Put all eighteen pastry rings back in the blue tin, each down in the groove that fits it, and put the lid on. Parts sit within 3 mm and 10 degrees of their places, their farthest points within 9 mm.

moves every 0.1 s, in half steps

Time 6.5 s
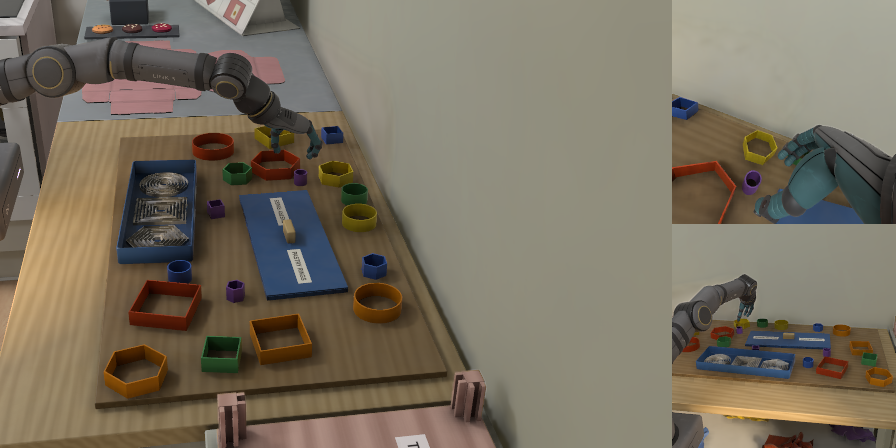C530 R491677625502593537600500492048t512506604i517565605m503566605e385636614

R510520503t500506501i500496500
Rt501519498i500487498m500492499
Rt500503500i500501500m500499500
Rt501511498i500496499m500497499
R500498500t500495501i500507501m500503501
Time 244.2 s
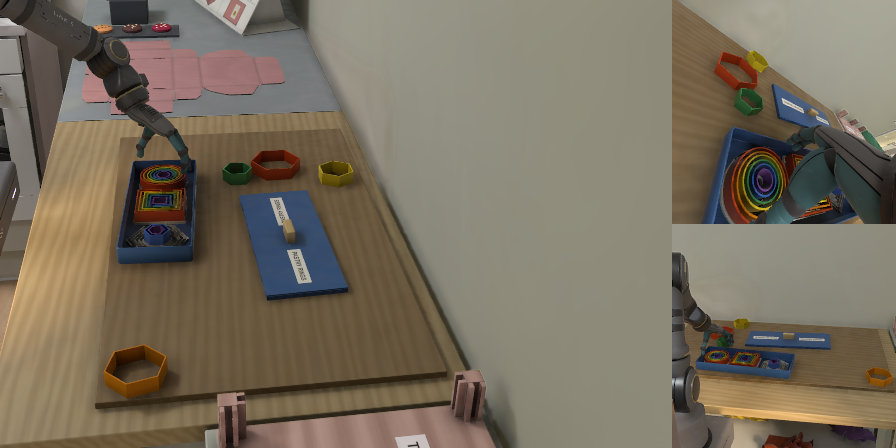C530 R427683622499600498587500451080t512484600i518594601m503595602e346593600

R543492512500498500500t500510504i500489504m500487503
R562488518500494500500t500513503i500488502m500488501
R584482527500490500500t500511501i500490500m500489500
R601478532502486499500i500496500m500495500
R611478537502482499500t500502500i500496500m500495500e574540506
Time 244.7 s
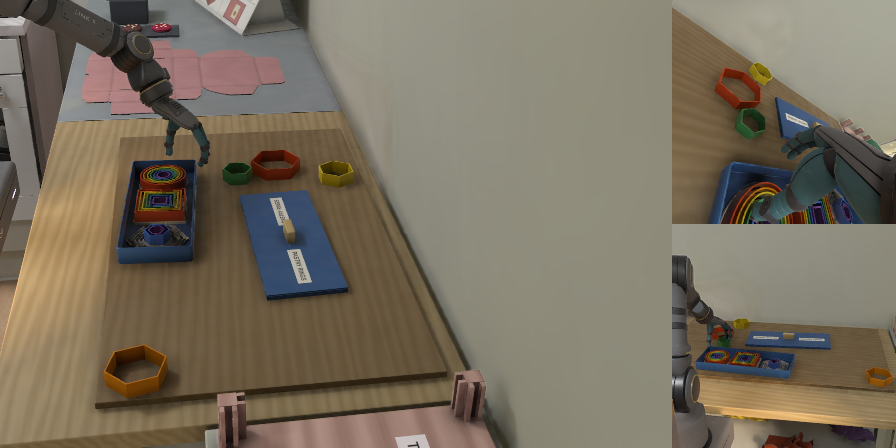C530 R440680626499600498589500455065t512500605i518578605m504578605e355597603

R613480536504480499500t500502500m500498500
R602492532504480499500t501503500i500496500
R586504527504482499500t501516500i500490500m500495499
R559518517501486497500t500502500i500499500m500499500
R534522511i500502500
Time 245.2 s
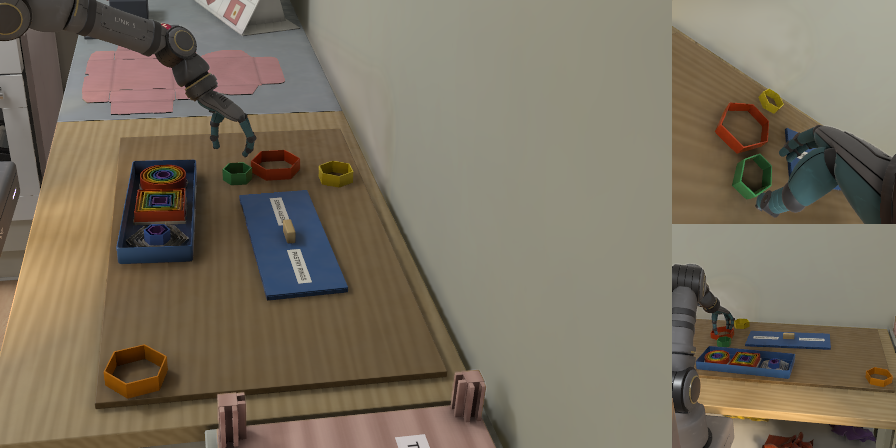C530 R460679633499600500594501467050t513509605i518571605m504573605e369606604

R514518504
Rm500501500
Rm500501500
hold
hold
R500506500
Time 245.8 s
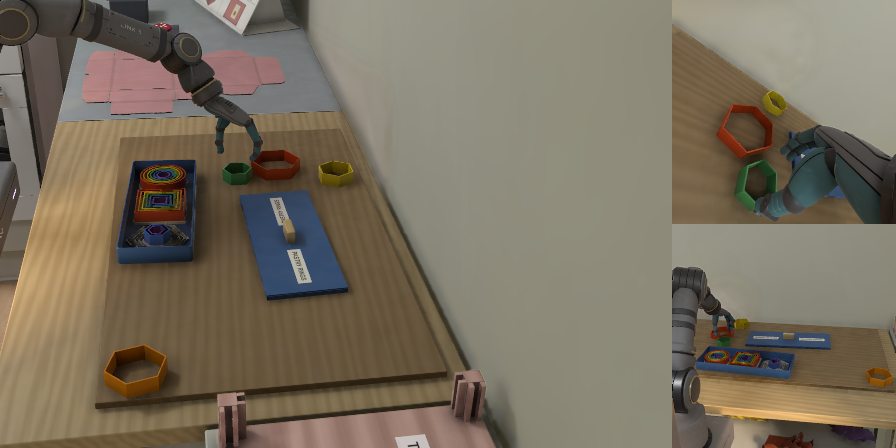C530 R461682633500600500595500469059t512504605i518575605m504575605e371608604

R500516500
R500528500
R499536498
R499538498
R499536498
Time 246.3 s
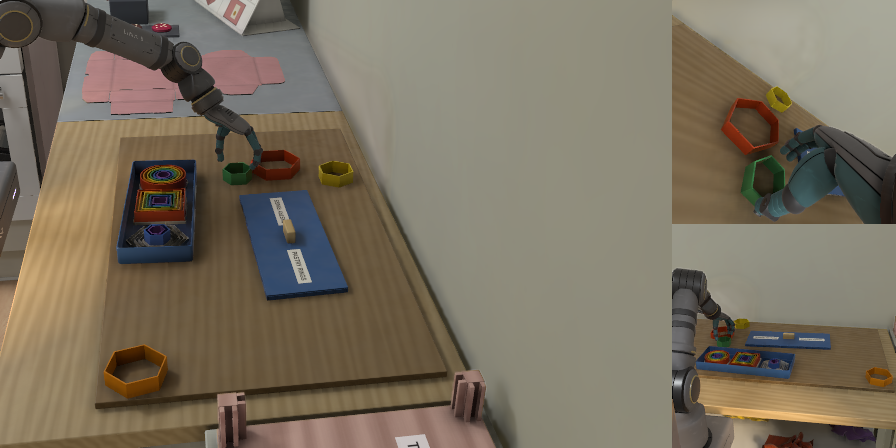C530 R461687634500600500595500469059t512504605i518575605m504575605e372609605

R499530498
R499524498
R500516500
hold
hold
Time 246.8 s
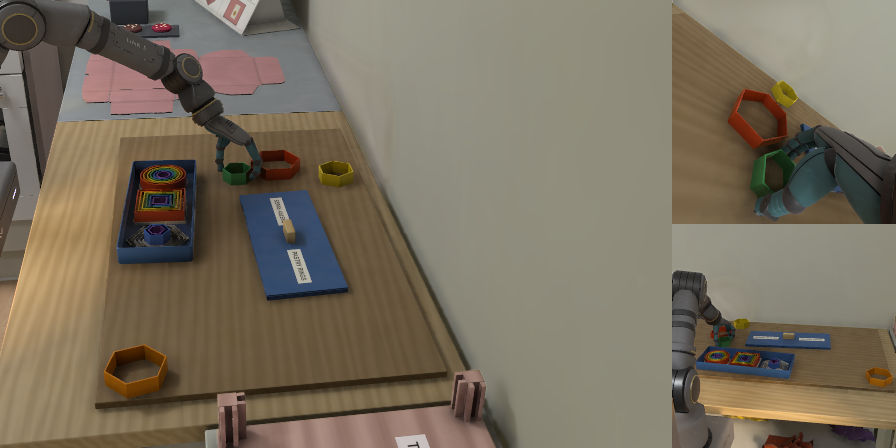C530 R461692634500600500595500469059t512504605i518575605m504575605e373611606

hold
Rt500501500i500498500m500497500
Rt500503500i500495500m500495500
hold
Ri500495500m500495500
Rt500503500i500495500m500495500
Ri500495500m500495500
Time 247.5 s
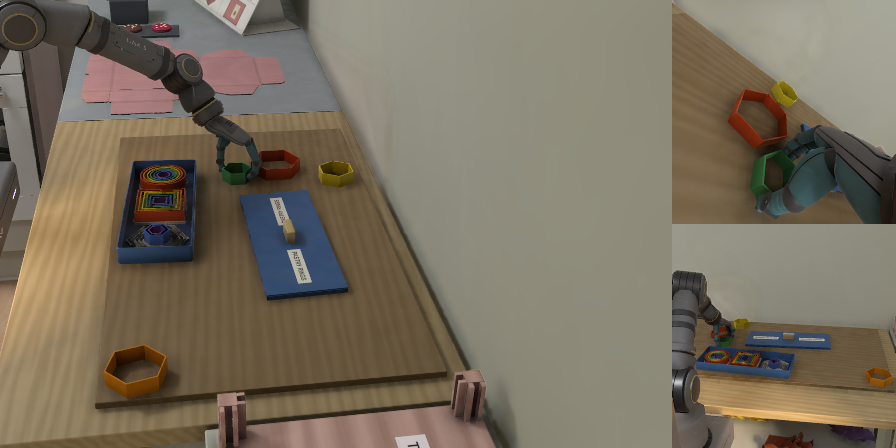C530 R461692634500600500595500469050t512507605i518569605m504569605e373611606

Rt500499500i500495500m500495500
Rt500500499i500499500m500499500
Rt500506500i500498500
Rt501512499i500496499m500499499
R501498497i500495499m500498499
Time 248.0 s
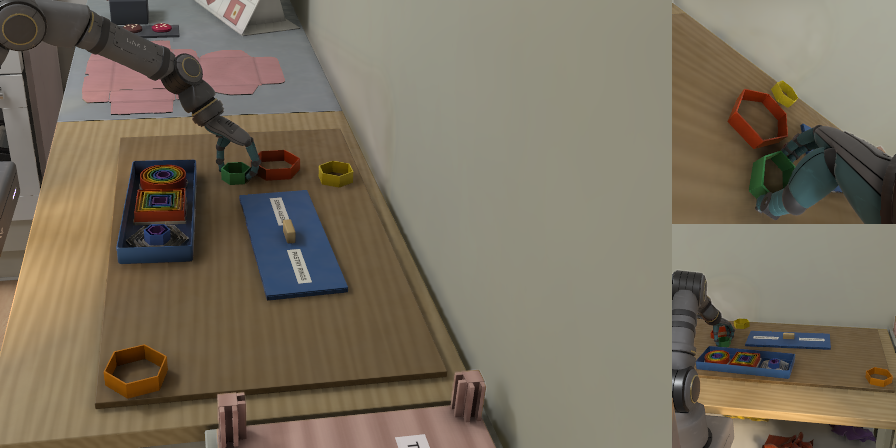C530 R461692634500600500595500469048t512507605i518567605m504568605e373611606

R501488497t501512499i500492499m500495499
R501476497m500494499
R499460498
R498448494
R488444472
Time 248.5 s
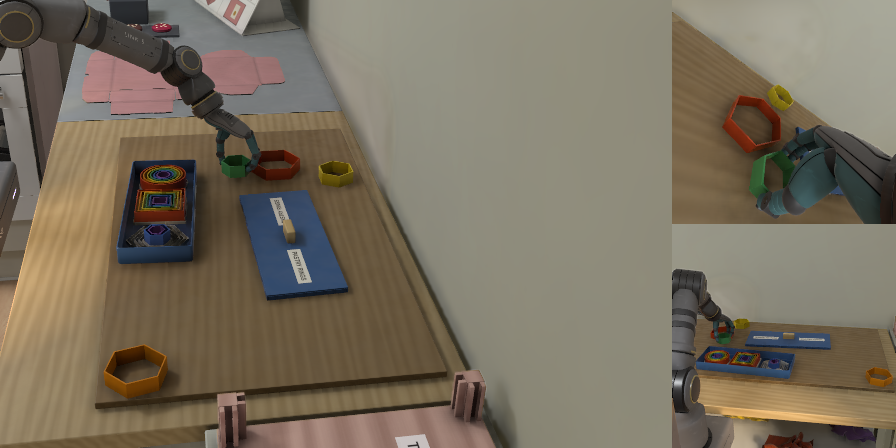C530 R461687633500600500595500469046t513508604i518567605m504567605e372609605

R476446445501502502500
R464456415
R455464397500504500500
R450474384500504500500
R448482378500504500500
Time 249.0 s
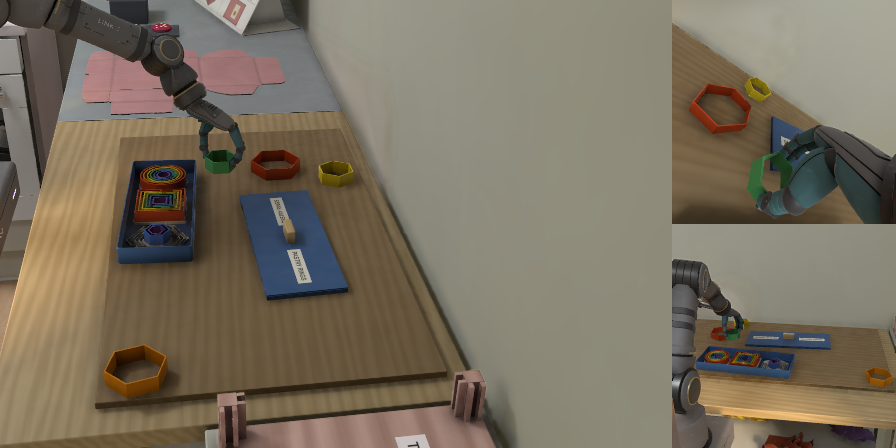C530 R454678618500600500594500467046t513508604i518567605m504567605e361600598

R448490376501504502500
R448494378501504502500
R448498378500504500500
R449502380498504501500
R449508380498504501500
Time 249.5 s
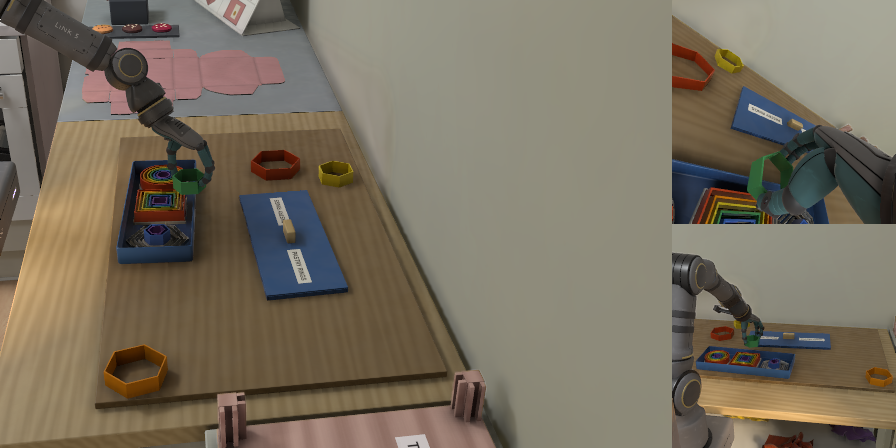C530 R444677592500600500594500465046t513508604i518567605m504567605e349594592

R450514384499504503500
R454520395500504500500
R462524412500504500500
R473526437
R484524461
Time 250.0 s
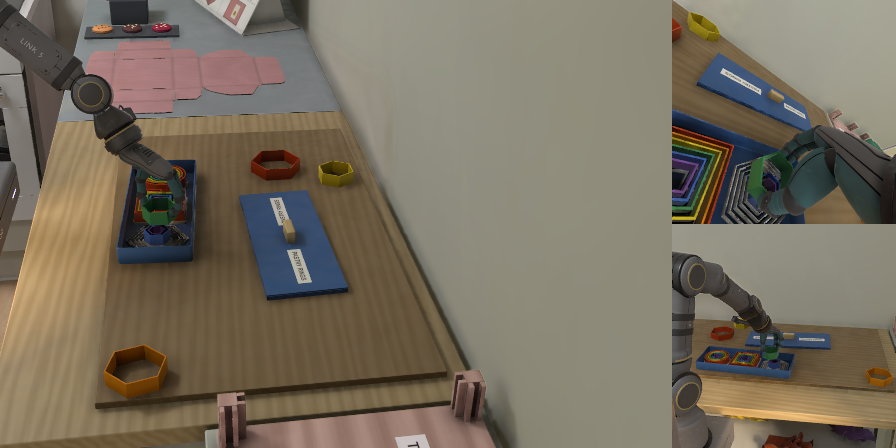C530 R435681572500600500593500462046t513508604i518567605m504567605e343592589

R493516481
R497508492
hold
hold
hold
Rt499512499
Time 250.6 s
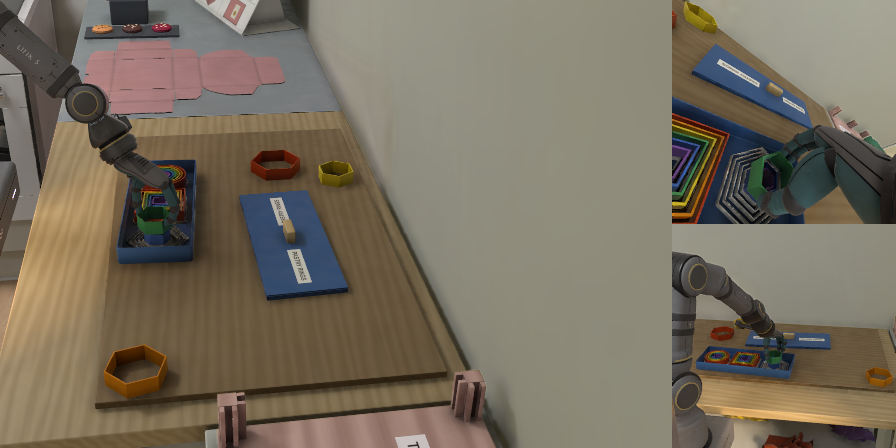C530 R433683570500600500593500462046t513508604i518567605m504567605e344592588

hold
hold
hold
hold
R502502499
R502506499498500501500
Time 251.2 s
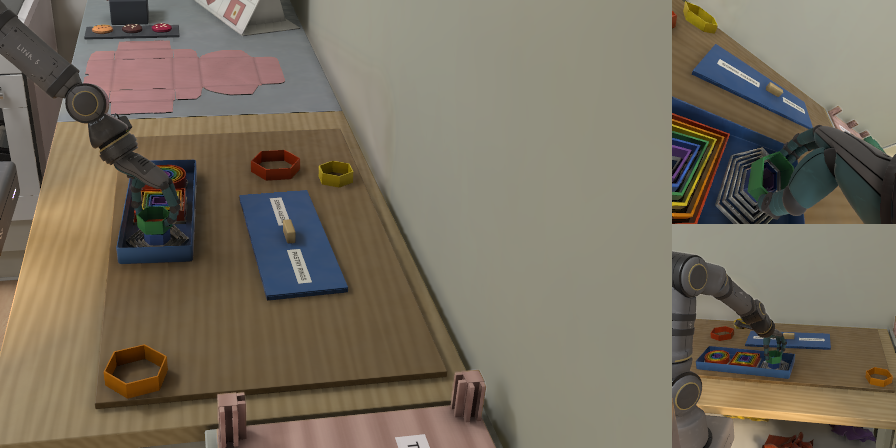C530 R433683570500600500593500462046t512508604i518566605m504567605e344592588

R504508499497500499500
R504508499496500499500
R504508499496502499500t501512499
R504510499496502499500
R504512499
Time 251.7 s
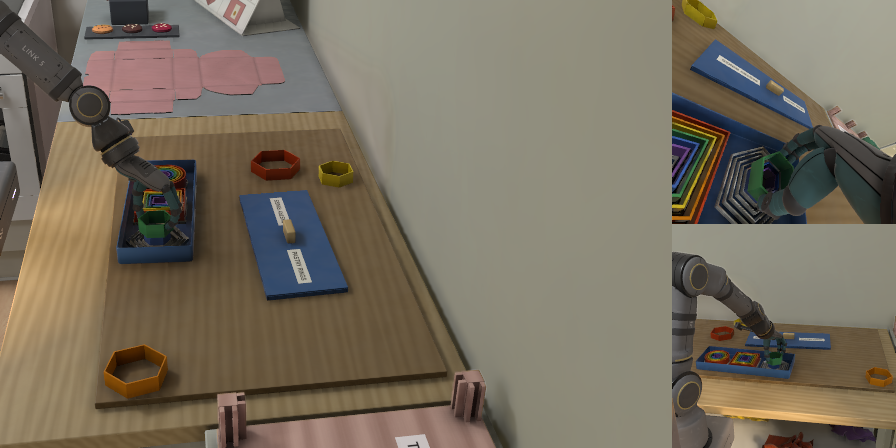C530 R434685570500600497592499461046t512508604i518566605m504567605e345593589

R502512499
R502514499
R500514500
R500514500
R500512500
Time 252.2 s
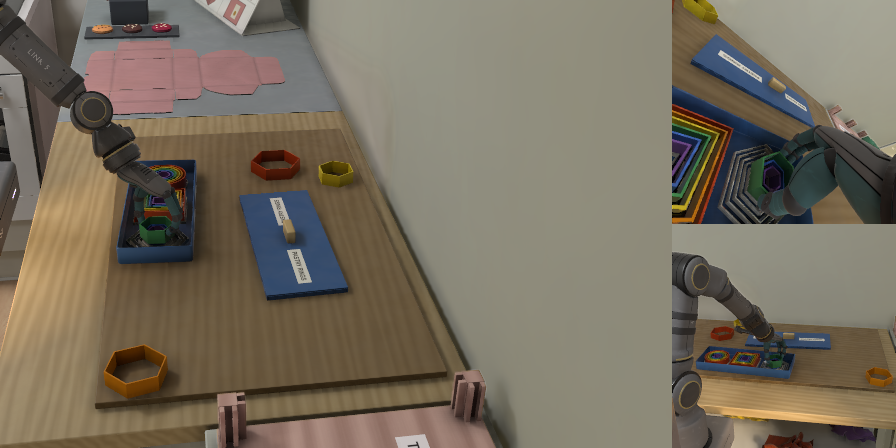C530 R434687570501600497592498461046t512508604i518566605m504567605e347593589

R502512499
R501514497
R501514497
R500514500t502512499
R500510500
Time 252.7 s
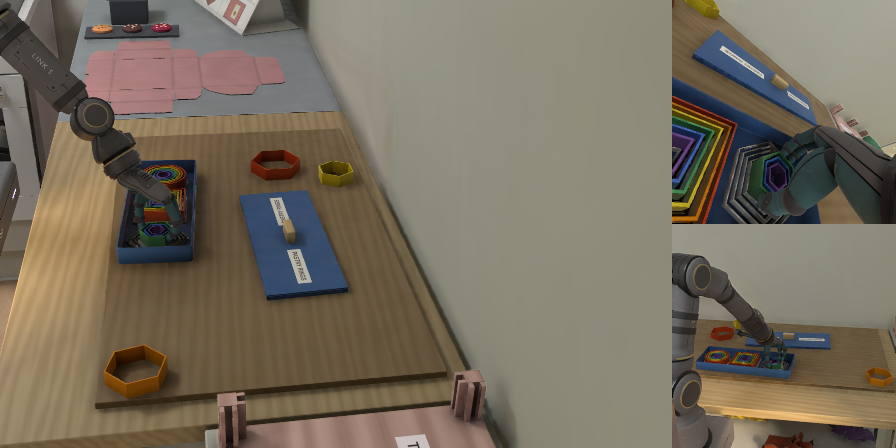C530 R434690569501600497592498461046t512507604i518566605m504567605e349594589

hold
R502500499
hold
hold
hold
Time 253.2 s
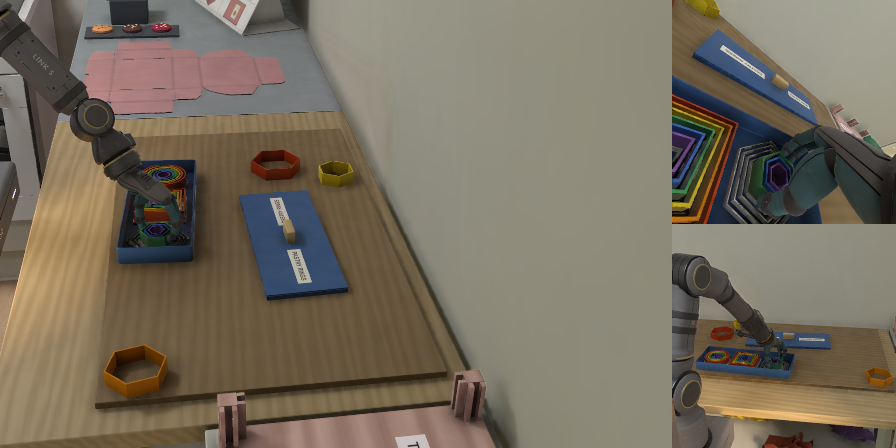C530 R434690569501600497592498461046t512507604i518566605m504567605e349594589

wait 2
R500498500t501509500i499494500m500496500
Rt500503500i500498500m500499500
Rt500499500i500501500m500501500
R502496499t500499500
Rt500498500i500502500m500502500
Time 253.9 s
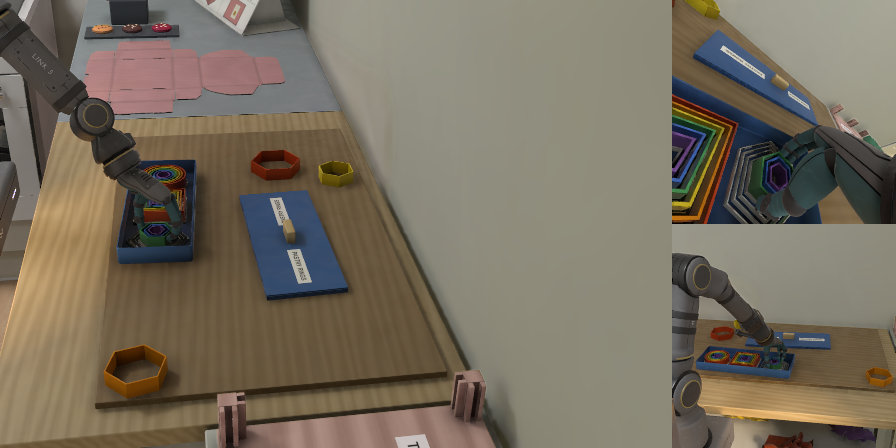C530 R434690569501600497592498461050t512506604i518568605m504568605e349594589

R502494499t500498500i500503500m500503500
R500492500t500495500i500507500m500507500
R500486500t500497500
R500474500t500499500
R500464500t500501500
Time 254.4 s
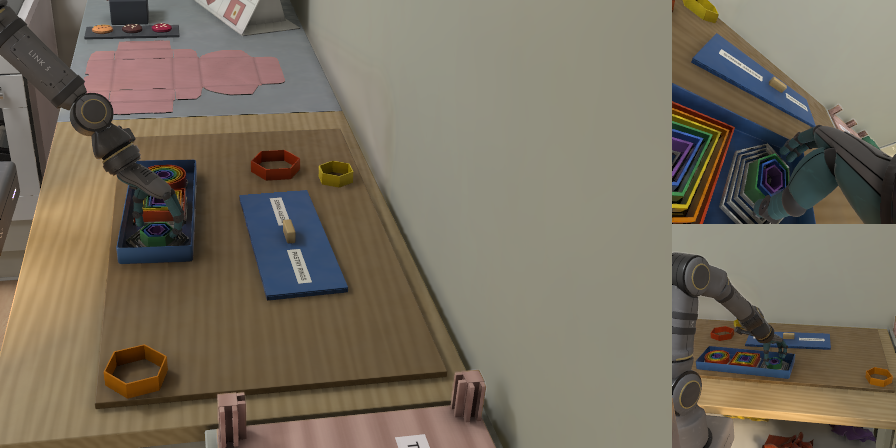C530 R434687570501600497592498461060t512502604i518575605m503575605e348593589

R502460499
R500468500t500501500
R502480499
hold
hold
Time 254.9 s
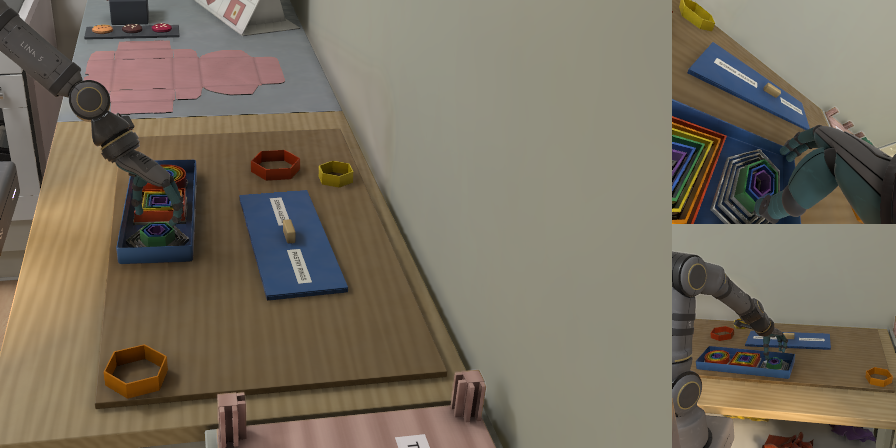C530 R434682570501600497592498461059t512503604i518575605m503575605e344592589

hold
hold
Rt514508501i500508499m500503500
Rt537528495i502521494m500514501
Rt547549481i503533486m500534495
Rt534564466i504536479m500543487
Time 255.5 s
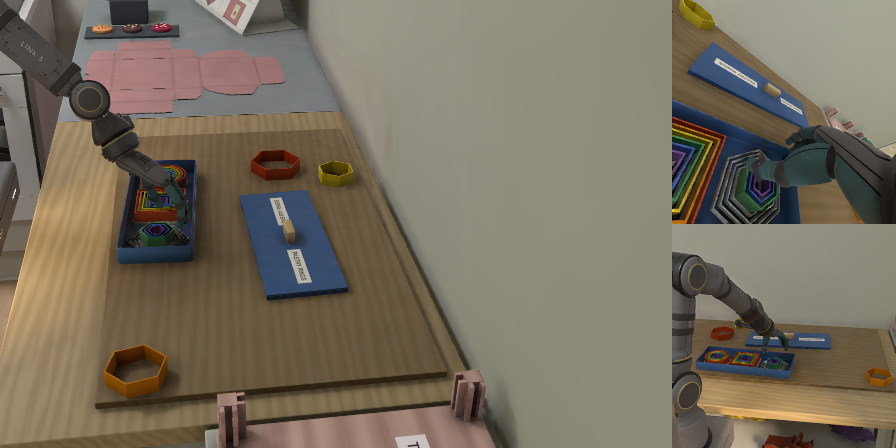C530 R434682570501600497592498461052t554533597i520599598m503597605e344592589

Rt502563461m500535485
Rt488543472m500519488
Rt486521486i501506495m500509492
Rt492507495i501503497m500507493
Rt495502500i499494507m500492506
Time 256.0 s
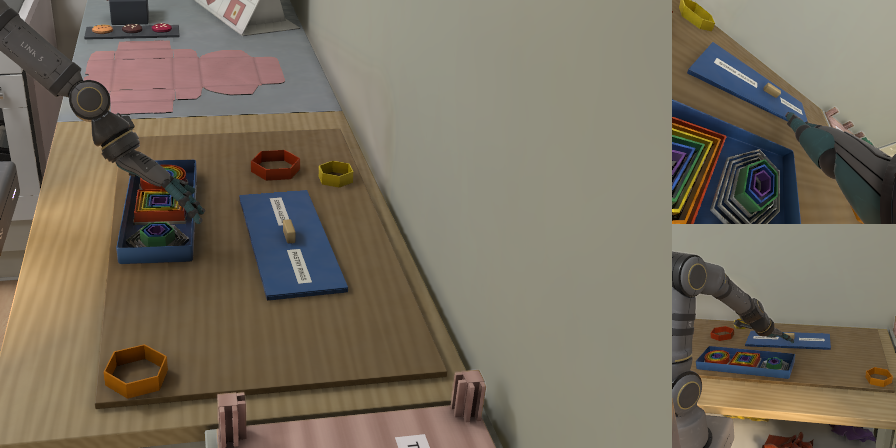C530 R434682570501600497592498461025t549586563i522620582m503627588e344592589

Ri497488512
Ri496485513m500490508
Ri497481513m500495503
Ri499480511
Ri500479509
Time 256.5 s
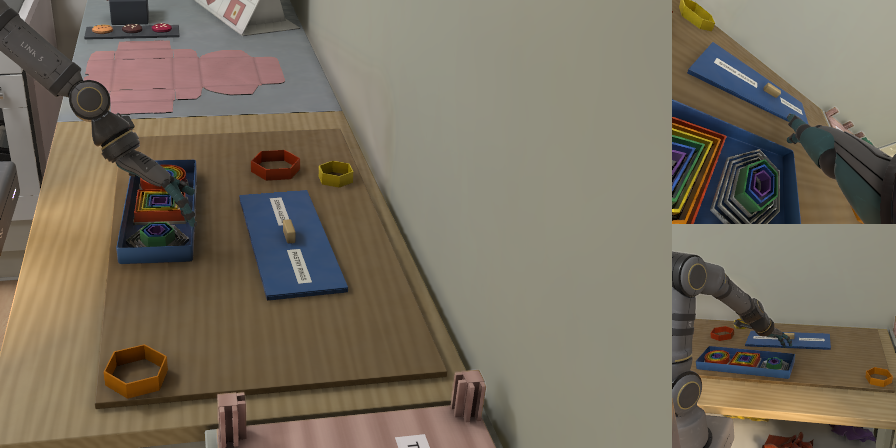C530 R434682570501600497592498461005t547586563i519594602m503615597e344592589

Ri500478507
Ri499478504
Ri499483502
Ri499489500
Ri500492499
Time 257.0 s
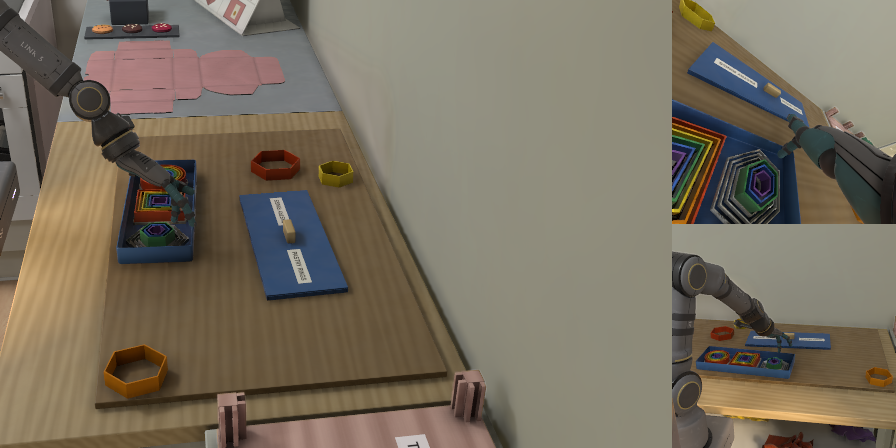C530 R434682570501600497592498461000t547586564i518568607m503615597e344592589

Ri500493498
hold
hold
R508500506
R519500517
R535498534500498500500
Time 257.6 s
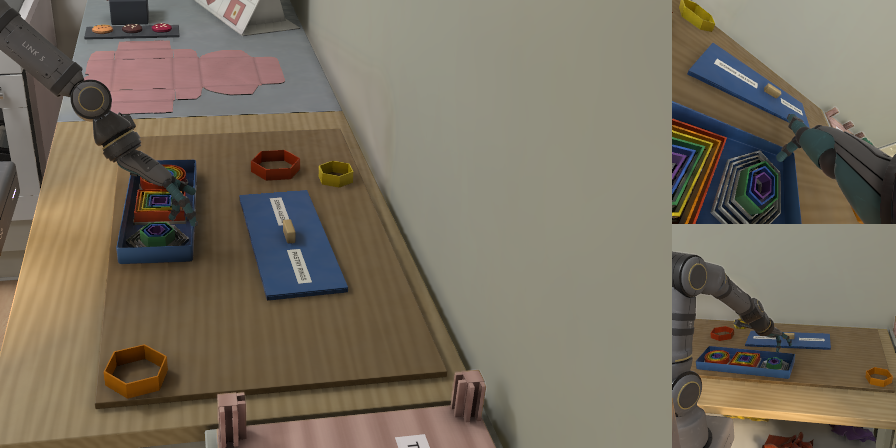C530 R435682570501600497592498461000t547586564i518562605m503615597e345593589

R552496550500496500500
R571494568501492502500
R584492581501488502500
R592490591501484502500
R595488594501482497500
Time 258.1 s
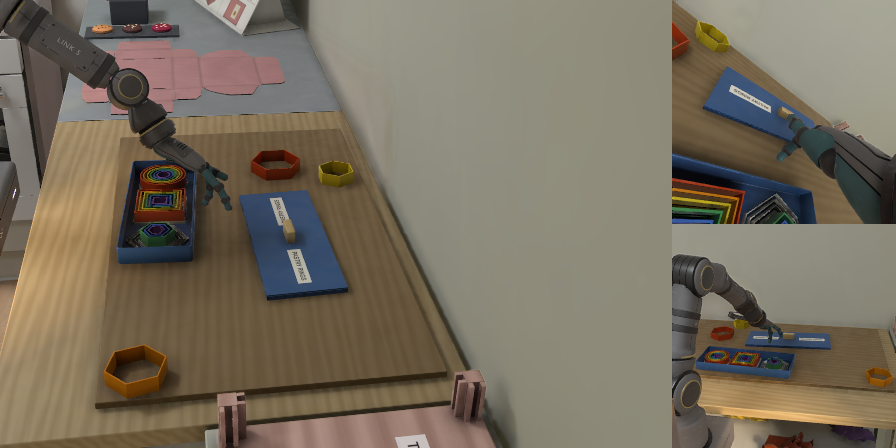C530 R449681584500600497594499467000t547586563i518562605m503615597e355596590

R595486594502480495500
R595488594503478490500
R595488594504476488500
R594490592504474482500
R592492592504472475500
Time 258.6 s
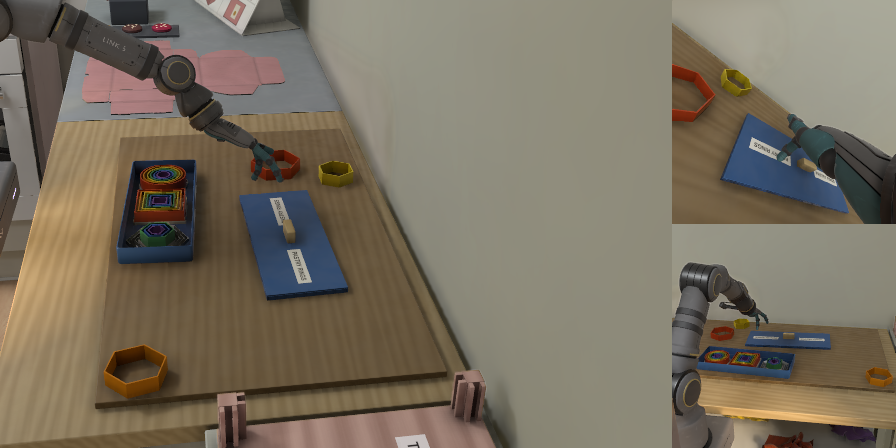C530 R469678603505600499598494482000t547586563i518562605m503615597e368605593

R589496589506472468500
R585502584506472464500
R579506578506474462500
R570510571505476460500
R563516563505478460500
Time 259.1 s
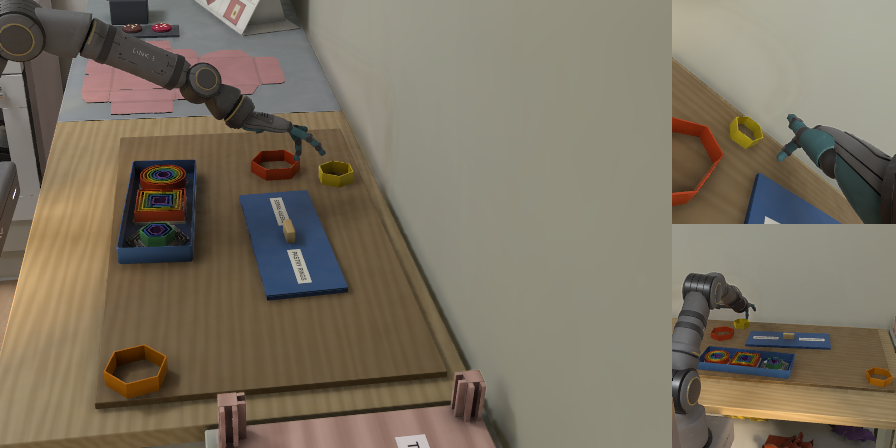C530 R487679621528596505596472500000t547586563i518562605m503615597e377614599

R550522552504480463500
R541522543503482467500
R528520530501486474500
R519516519502492480500e503546567
R512512509500496489500e500532542
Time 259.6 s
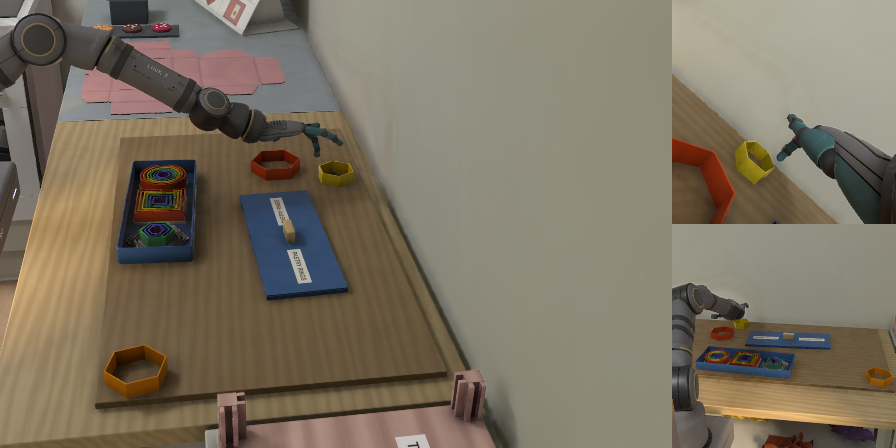C530 R495683630547588512587452510000t547586563i518562605m503615597e379623616

R505506502e500518523
Re499506509
hold
hold
hold
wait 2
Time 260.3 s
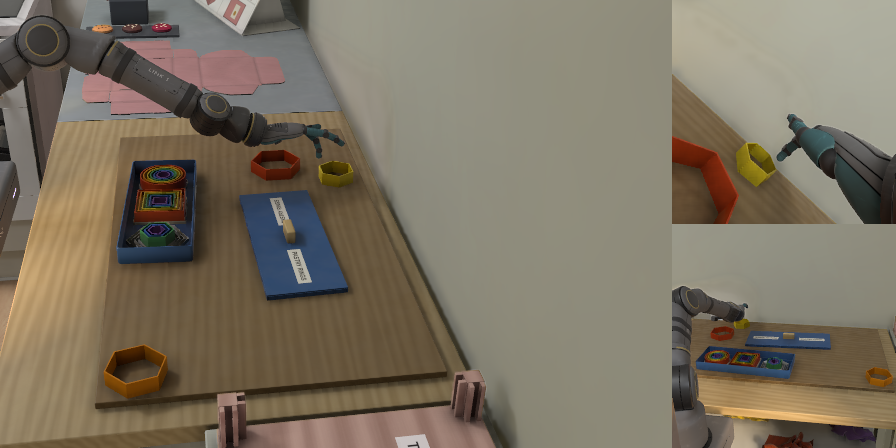C530 R496684630549587512586450510000t547586563i518562605m503615597e379626619

hold
R499498496
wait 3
R500500500
hold
R504504501
R511510500
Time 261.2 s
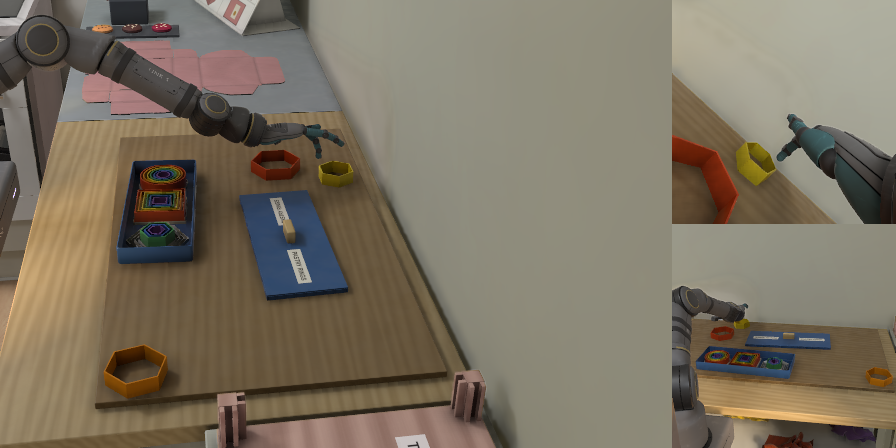C530 R496684630549587512586450510000t547586563i518562605m503615597e379626619

R520522503
R527532505
R527536505
R518536504
R509532501
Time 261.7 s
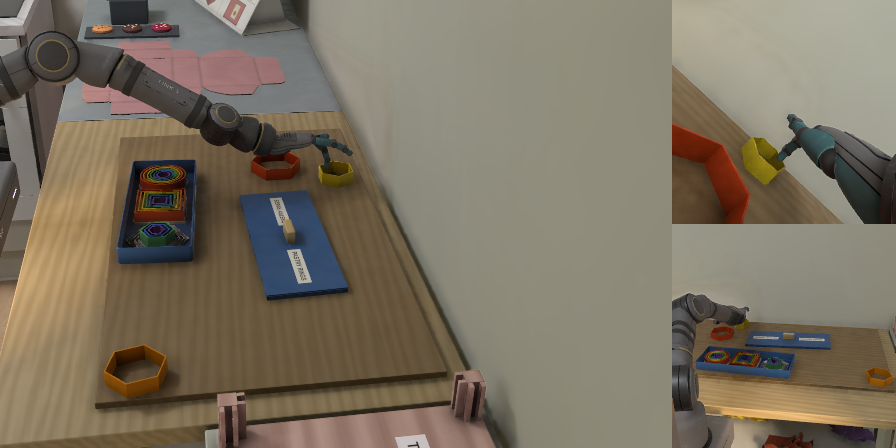C530 R501690631548587512586450510000t547586563i518562605m503615597e383633618

R501530497
R493526492
R483516483
R474508473
R467500467
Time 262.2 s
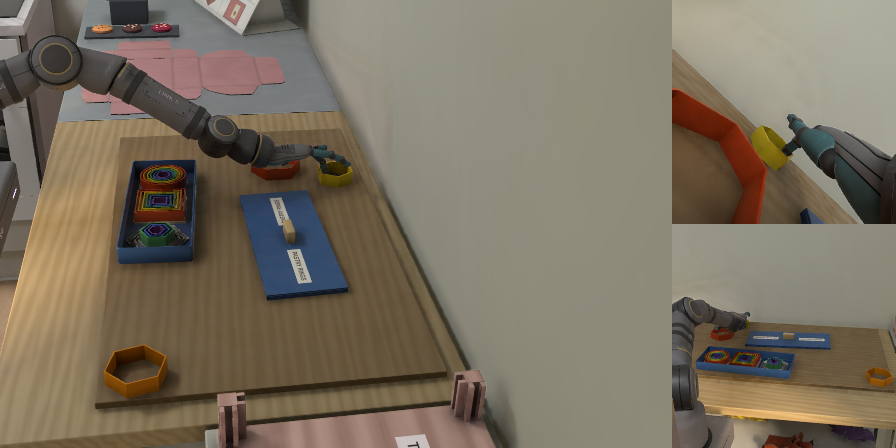C530 R499695629549587512586450510000t547586563i518562605m503615597e383635620

R465498466
R465498466
R470498470
R478500480
R490494491
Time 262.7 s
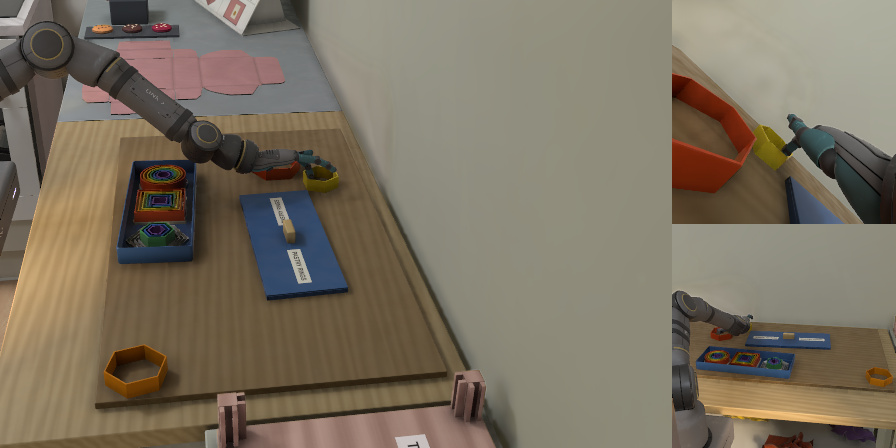C530 R493695624549586512586450510000t547586563i518562605m503615597e380629622

R497486499
R503470501
R502454499
R502438499
R499430498
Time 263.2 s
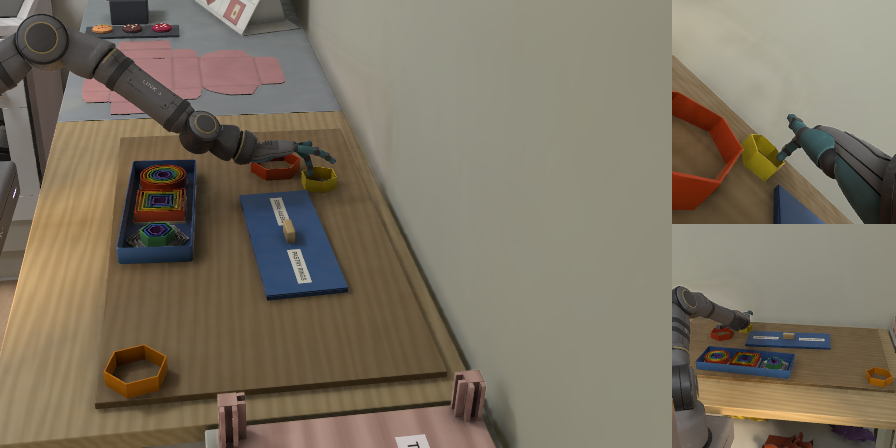C530 R492689623549587512586450510000t547586563i518562605m503615597e378625620

R500432500
R499444498
R499460498
hold
hold
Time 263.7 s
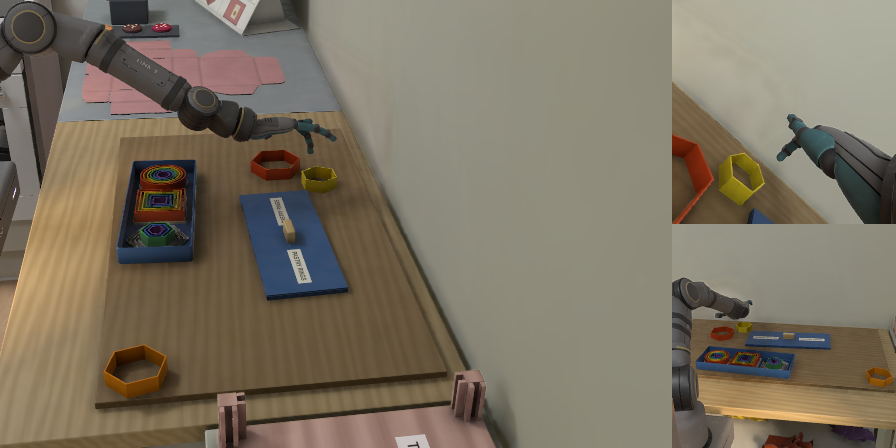C530 R492678623549587512586450510000t547586563i518562605m503615597e376618616

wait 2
Rt503498501i500503500
Rt520481508i500515499m500500499
Rt523452523i500532494m500499497
Rt505423532i500541487m500500495
Rt468408524i500532487m500500494
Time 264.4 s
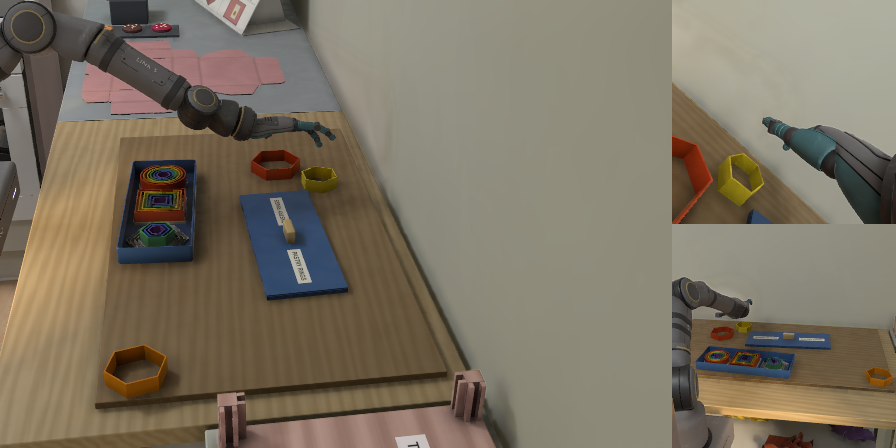C530 R492678623549587512586450510040t568549584i518590601m503613595e376618616

Rt447421506i500520489m500497496
Rt454450494i500509494
Rt474476489
Rt490492494
R502500499500502500500t496518512i500494505m500494505
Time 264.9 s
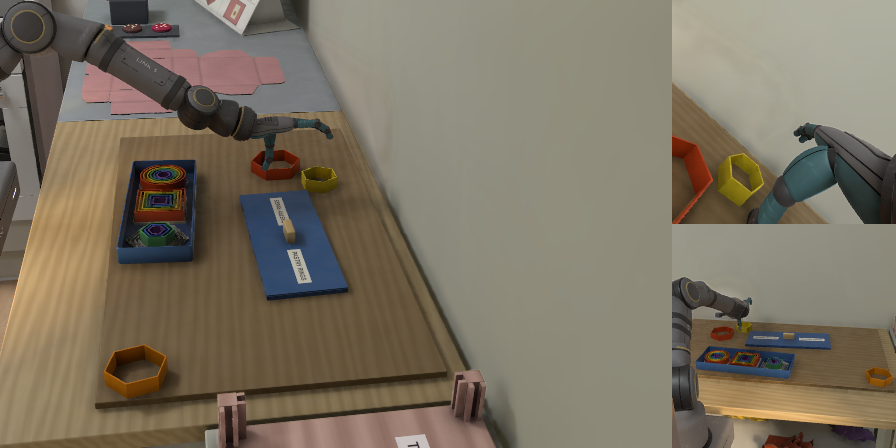C530 R492678623549587512586450510080t515470591i518610590m503610591e376618616

R504500501503504501500t498524514i500488509m500489509
R507502502508508504500t499510506i500487509m500488509
R507502502513514506500t500503501i500487508m500487508
R509502501518520509500t500503501i500488507m500487507
R509502501521526512500t500510504i500490506m500488505
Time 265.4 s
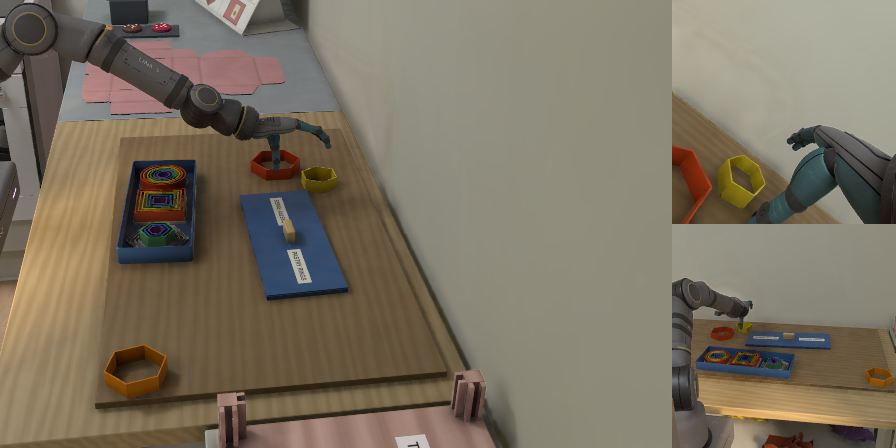C530 R493678624547587514588452502080t513486601i518594601m504594603e377619615

R509500501526530512500t500510503i500489504m500488503
R509500501527532516500t500504502i500494502m500496501
R509500501529534515500i500495501m500495500
R509500501529534515500t500498500i500499500
R506502500529534515500t500503500i500501499
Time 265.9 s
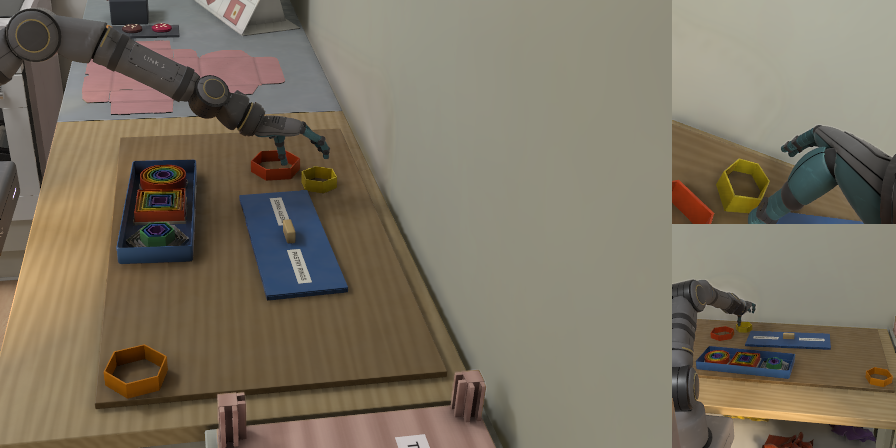C530 R495679624542588520589464473076t513493604i518580607m504583605e378620612

R506502500529534515500t500503500
R506502500527532516500i500503498
R506502500526532514500i500504498e515516488
R506502500526532514500t500501500i500507498
R506504500528534513500t500507501i500503499m500497500
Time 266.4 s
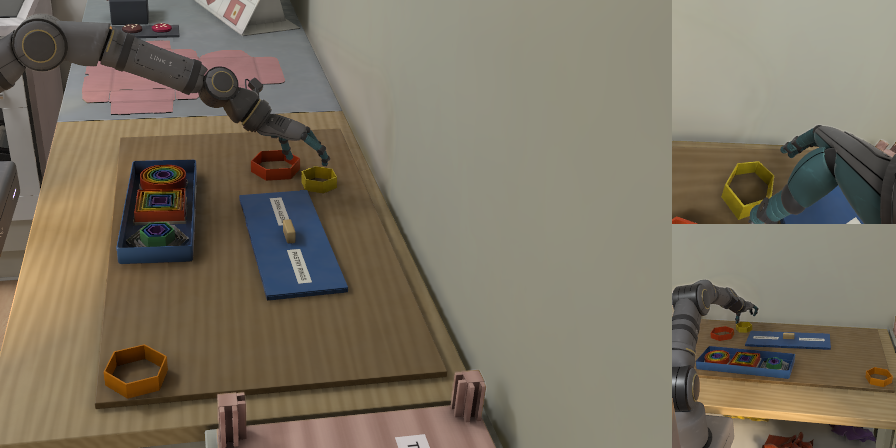C530 R496679625538588528583481447072t513496604i517580607m504582605e381622610

R506504500526532514500t499500500i500503498m500499500
R504508501524528513500t500499500i500502499m500501500
R504506499519522510500m500501500
R502508499515516507500m500501500
R502508499510510505500
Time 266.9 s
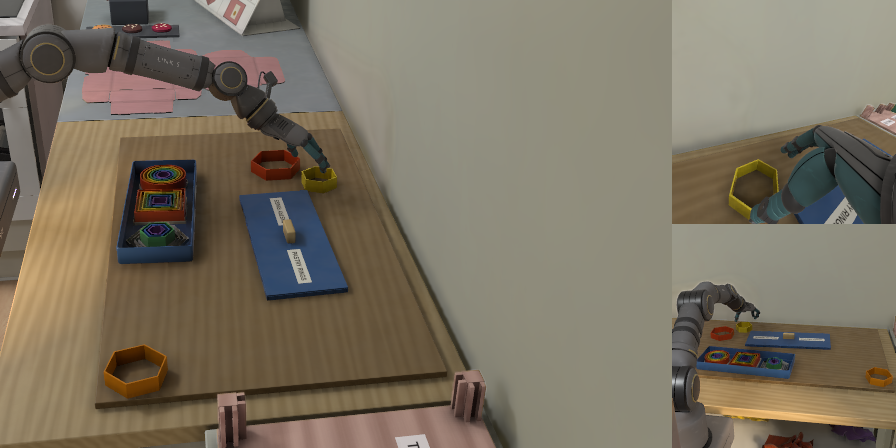C530 R497681625537586535572497431071t513497605i517579607m504582605e384627609

R500506500505506502500
Rt500505501i500505499m500498500
Rt500512501i501500500m500496500
Rt501519501i500495501m500493500
Ri500493501m500495500
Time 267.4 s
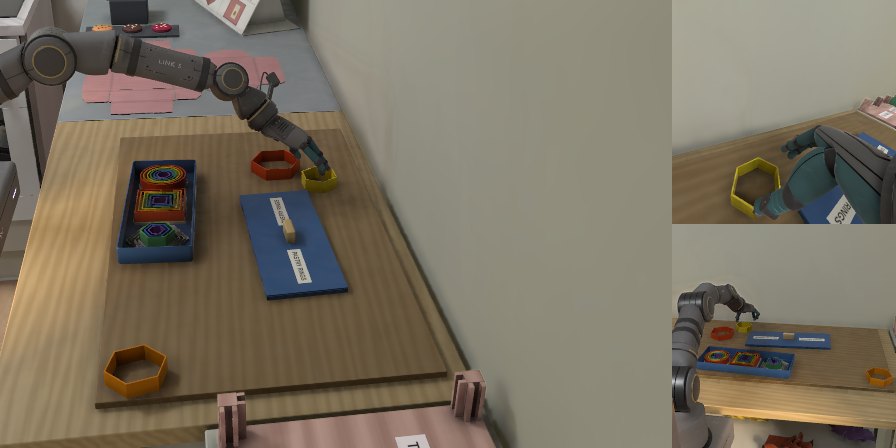C530 R497681625537586536570500429060t513506606i518580607m504578605e384628609

R501500497t500490499i500502498m500504500
R504506501
R508514504
R512526511
R516538515
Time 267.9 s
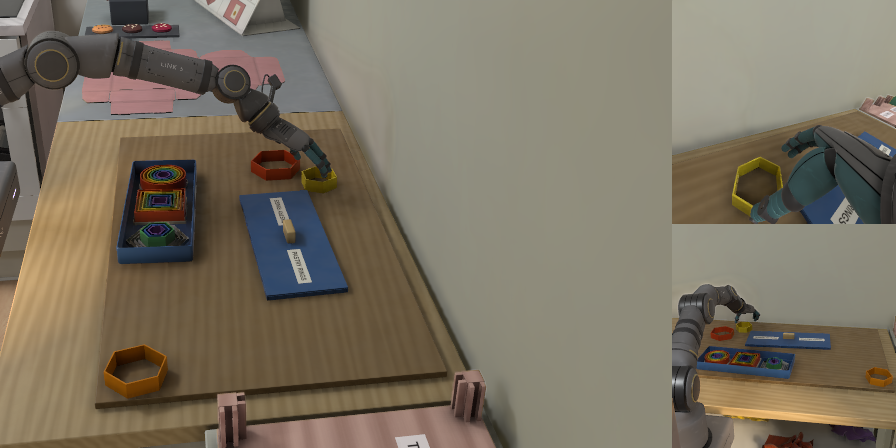C530 R498683626537586536570500429071t513498605i518581605m504582605e385630610

R519538517i500501500
R516536515
R512528511
R509524507
R506516506
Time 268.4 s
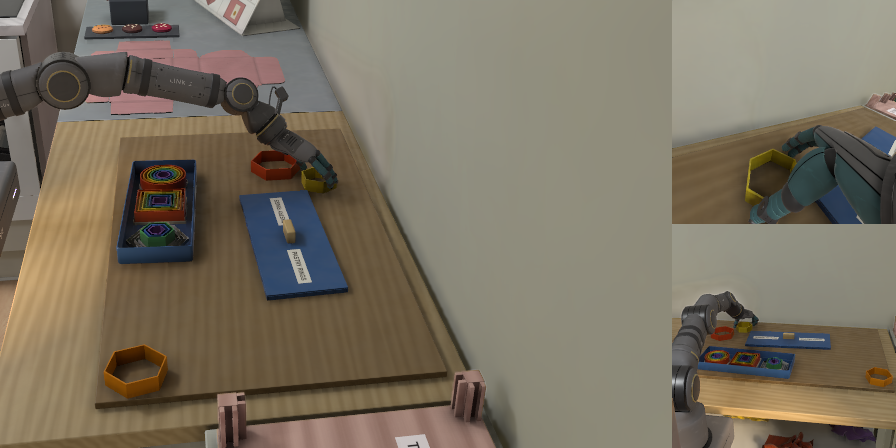C530 R501691629537586536570500429073t513497605i518582605m504582605e388640611

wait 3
R499498498
hold
hold
Rt500504500i500494500m500495500
hold
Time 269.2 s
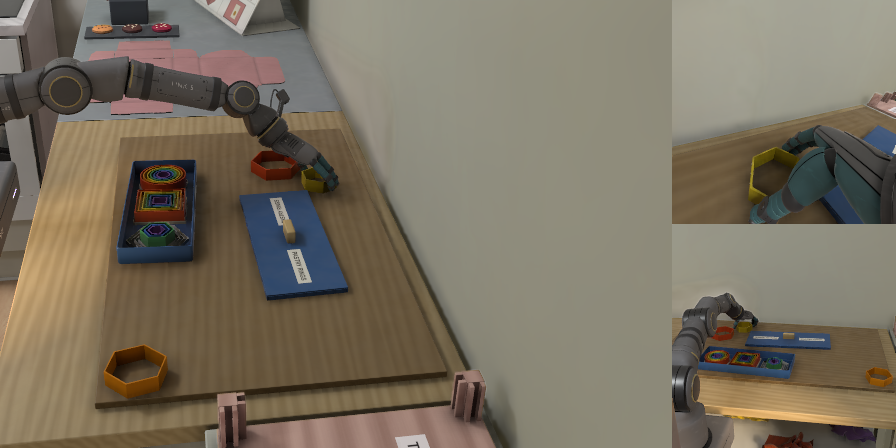C530 R502692630537586536570500429071t513497605i518581605m504582605e389642611

Ri500494500m500495500
Rt500503500i500494500m500495500
Rt500503500i500494500m500495500
Ri500494500m500495500
Rt500498500i500500501m500495500
